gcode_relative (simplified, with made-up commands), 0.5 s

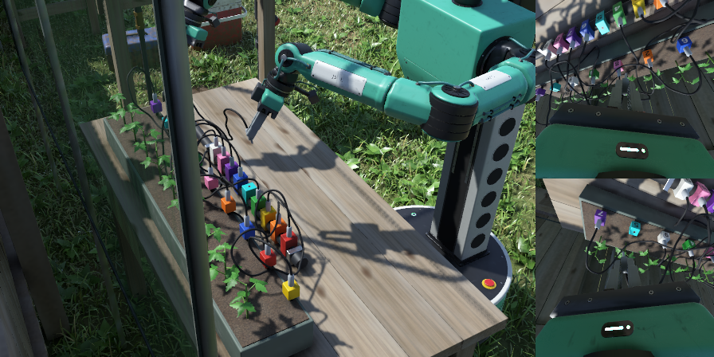R 777 -354 288, 50 6 -86, -41 89 -18, 11. L 727 38 272, 49 -11 -86, 49 86 17, 11. Base. Camera 1281 1195 1123, -36 -70 -61, -88 47 -1

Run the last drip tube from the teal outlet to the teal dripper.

T1 G91 G1 X31.4 Y18.4 Z-42.5 A11.3 B-8.0 C-9.6 S0.0
T2 G91 G1 X-33.6 Y-39.3 Z-91.5 A-11.4 B-7.1 C8.8 S0.0
